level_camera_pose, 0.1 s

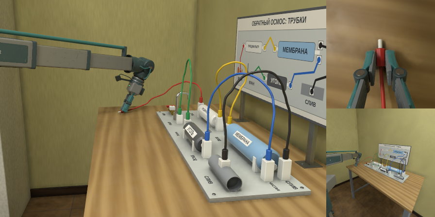R -182 347 1500, -42 89 -16, -35 0 94, 14. Base. Camera 1209, 0 22 97, 100 -1 0
R455587625458589484465500594014 B500500500

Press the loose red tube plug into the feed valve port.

R455585625460590485465500594000
